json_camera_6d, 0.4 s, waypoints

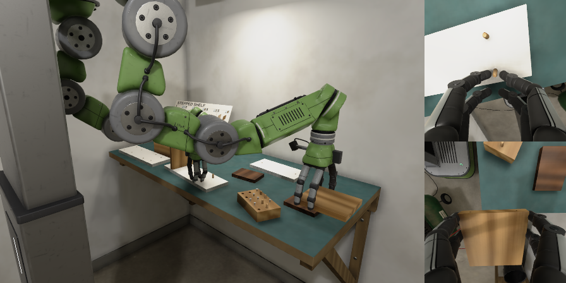R 286 144 749, 0 96 28, 70 -20 68, 113, tips 19 -68 148, 18 62 148, -18 62 148, -18 -67 147. L -64 150 1140, -2 95 32, 40 30 -87, 13, tips 18 14 147, 18 -15 147, -18 -14 146, -18 14 146. Base. Camera 503, 0 -96 -28
{"right": {"position": [0.286, 0.144, 0.749], "rotation": [-0.710, -0.197, 0.676, 0.705, -0.199, 0.681], "gripper": 0.113, "thumb": [0.019, -0.068, 0.148], "index": [0.018, 0.062, 0.148], "middle": [-0.018, 0.062, 0.148], "ring": [-0.018, -0.067, 0.147]}, "left": {"position": [-0.064, 0.150, 1.140], "rotation": [0.915, -0.115, 0.387, 0.404, 0.297, -0.866], "gripper": 0.013, "thumb": [0.018, 0.014, 0.147], "index": [0.018, -0.015, 0.147], "middle": [-0.018, -0.014, 0.146], "ring": [-0.018, 0.014, 0.146]}, "base": [0.000, 0.000, 0.000]}

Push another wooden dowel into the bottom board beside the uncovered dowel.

{"right": {"position": [0.286, 0.144, 0.750], "rotation": [-0.711, -0.206, 0.672, 0.703, -0.198, 0.683], "gripper": 0.099, "thumb": [0.019, -0.032, 0.150], "index": [0.018, -0.004, 0.136], "middle": [-0.018, -0.004, 0.136], "ring": [-0.018, 0.011, 0.133]}, "left": {"position": [-0.064, 0.141, 1.138], "rotation": [0.914, -0.111, 0.390, 0.405, 0.287, -0.868], "gripper": 0.011, "thumb": [0.018, 0.011, 0.147], "index": [0.018, -0.012, 0.147], "middle": [-0.018, -0.012, 0.147], "ring": [-0.018, 0.012, 0.147]}, "base": [0.001, 0.000, 0.000]}
